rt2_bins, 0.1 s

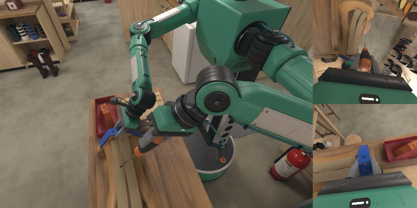R 654 228 190, 63 0 -78, 0 -100 0, 36. L 551 459 428, 59 -13 -80, 81 13 58, 29. Base. Camera 583 676 798, -16 -67 -73, -96 26 -3

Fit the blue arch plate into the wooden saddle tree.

0 128 128 128 128 128 128 102 128 128 128 128 128 128 224 128 128 128
